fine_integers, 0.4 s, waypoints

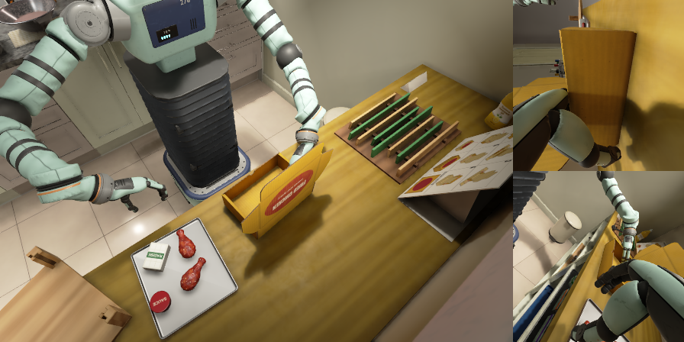R 506 -339 854, 12 6 -99, 12 99 7, 58, tips 13 4 104, 18 74 105, 3 75 105. L 673 54 769, 70 -8 -71, -6 98 -16, 39, tips 12 -13 104, 18 -65 105, 4 -65 106. Base. Camera 940 -304 1445, -47 33 -82, 60 80 -3
50641,-33945,85395,1876,30197,1008,5831,1277,358,10416,1771,7420,10500,302,7478,10510,67335,5438,76926,-1462,23585,-1675,3940,1244,-1344,10439,1796,-6547,10523,377,-6540,10553,0,0,0

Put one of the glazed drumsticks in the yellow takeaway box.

50744,-32384,83884,1878,30203,1006,5879,1277,458,10416,1765,7410,10494,306,7432,10509,60794,7275,84319,-1581,24470,-1301,3937,1187,-1359,10442,1792,-6585,10525,381,-6549,10548,-3,14,2
